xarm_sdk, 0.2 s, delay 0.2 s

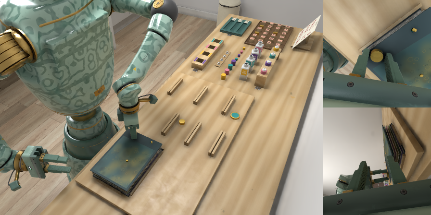R 278 -322 96, 90 43 -6, -3 -8 -100, 40. L 373 -81 72, 0 0 -100, 63 -78 0, 32. Base. Camera 820 -576 813, -39 61 -69, 86 52 -3
right.set_servo_cartesian([277.6, -322.3, 96.0, -93.4, -3.2, -64.2])
right.set_gripper_position(311)
left.set_servo_cartesian([372.6, -80.8, 72.3, -179.9, 0.2, 39.2])
left.set_gripper_position(247)
base.move(0.0, 0.0, 0.0)

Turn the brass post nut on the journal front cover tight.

left.set_servo_cartesian([372.6, -80.4, 72.4, -179.8, 0.3, 41.5])
left.set_gripper_position(140)
base.move(-0.1, 0.0, 0.0)
